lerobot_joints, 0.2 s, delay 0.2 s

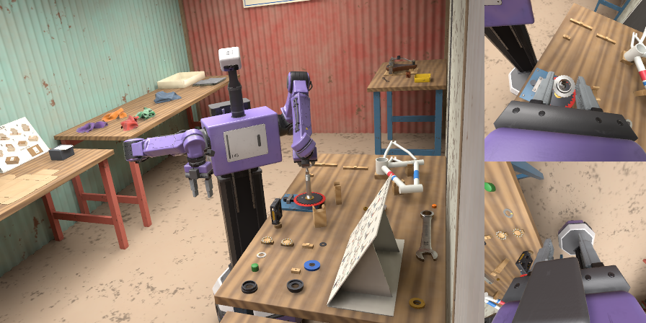R joints 117 63 80 107 -31 -123 124, 469 -280 222, 0 0 -100, -61 -80 0, 51. L joints 147 -2 18 96 34 -127 45, 370 189 207, -70 31 -65, 40 92 0, 43. Torso joints 683. Base. Camera 2061 -484 933, -91 21 -35, 27 95 -13
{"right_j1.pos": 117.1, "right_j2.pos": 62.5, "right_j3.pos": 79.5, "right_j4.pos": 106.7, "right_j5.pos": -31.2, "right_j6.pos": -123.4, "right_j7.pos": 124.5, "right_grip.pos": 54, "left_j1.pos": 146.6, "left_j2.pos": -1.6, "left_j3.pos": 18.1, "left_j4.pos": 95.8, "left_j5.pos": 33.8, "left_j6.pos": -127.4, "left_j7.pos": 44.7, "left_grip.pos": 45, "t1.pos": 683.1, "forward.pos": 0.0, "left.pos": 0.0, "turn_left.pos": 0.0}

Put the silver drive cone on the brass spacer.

{"right_j1.pos": 117.1, "right_j2.pos": 62.5, "right_j3.pos": 79.5, "right_j4.pos": 106.7, "right_j5.pos": -31.3, "right_j6.pos": -123.4, "right_j7.pos": 124.5, "right_grip.pos": 54, "left_j1.pos": 145.5, "left_j2.pos": -0.4, "left_j3.pos": 18.2, "left_j4.pos": 99.8, "left_j5.pos": 28.3, "left_j6.pos": -120.3, "left_j7.pos": 41.8, "left_grip.pos": 35, "t1.pos": 683.1, "forward.pos": 0.0, "left.pos": 0.0, "turn_left.pos": 0.0}
